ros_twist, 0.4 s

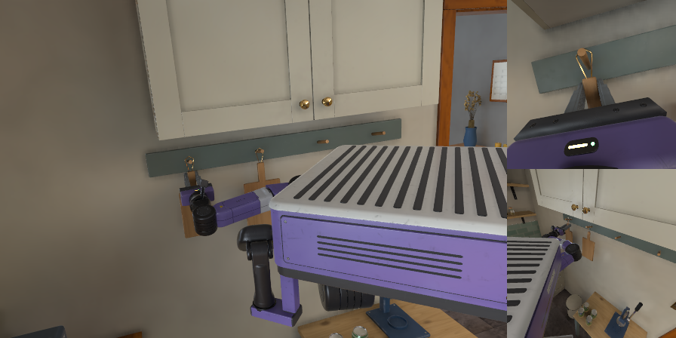R 931 -224 1542, 68 -67 31, -70 -71 0, 28. Camera 98 776 1888, 48 -84 -26, -88 -47 -9

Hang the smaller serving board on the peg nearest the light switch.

twist: {linear: {x: -0.084, y: 0.070, z: 0.020}, angular: {x: 0.00, y: 0.00, z: 0.00}}
gripper: {position: 0.000}
